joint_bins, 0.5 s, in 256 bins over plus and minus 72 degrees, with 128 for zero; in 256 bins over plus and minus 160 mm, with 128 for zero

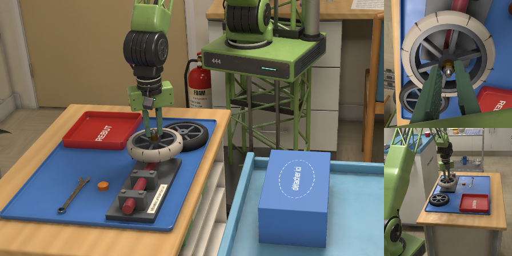R joints -8 40 107 0 33 -38, 825 106 848, 0 0 -100, 72 -69 0, 20. Torso joints 576. Base. Camera 2039 1010 1600, -75 -49 -44, -52 85 -6

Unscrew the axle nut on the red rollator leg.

128 128 128 129 128 206 50 128 128 128 128
